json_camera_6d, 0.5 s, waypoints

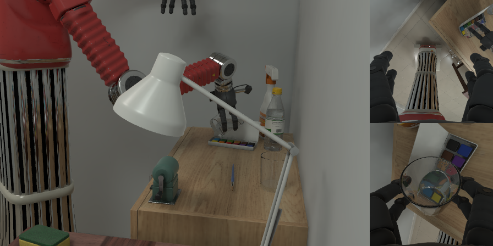R 149 -10 1598, 14 73 67, 10 66 -74, 66, tips 18 -42 146, 18 40 147, -18 40 146, -18 -41 146. L -26 -415 1692, -3 97 25, 57 22 -79, 126, tips 18 74 147, 18 -74 147, -18 -74 147, -18 74 147. Camera 487, 2 -97 -25
{"right": {"position": [0.149, -0.010, 1.598], "rotation": [0.984, -0.176, -0.021, 0.103, 0.663, -0.742], "gripper": 0.066, "thumb": [0.018, -0.042, 0.146], "index": [0.018, 0.040, 0.147], "middle": [-0.018, 0.040, 0.146], "ring": [-0.018, -0.041, 0.146]}, "left": {"position": [-0.026, -0.415, 1.692], "rotation": [0.822, -0.123, 0.556, 0.569, 0.222, -0.792], "gripper": 0.126, "thumb": [0.018, 0.074, 0.147], "index": [0.018, -0.074, 0.147], "middle": [-0.018, -0.074, 0.147], "ring": [-0.018, 0.074, 0.147]}}

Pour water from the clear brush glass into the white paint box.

{"right": {"position": [0.131, -0.011, 1.515], "rotation": [0.898, -0.433, -0.070, 0.207, 0.559, -0.803], "gripper": 0.052, "thumb": [0.018, -0.024, 0.144], "index": [0.018, 0.007, 0.138], "middle": [-0.018, 0.007, 0.139], "ring": [-0.018, -0.007, 0.138]}, "left": {"position": [-0.027, -0.415, 1.691], "rotation": [0.822, -0.125, 0.556, 0.570, 0.222, -0.792], "gripper": 0.126, "thumb": [0.018, 0.074, 0.147], "index": [0.018, -0.074, 0.147], "middle": [-0.018, -0.074, 0.147], "ring": [-0.018, 0.074, 0.147]}}
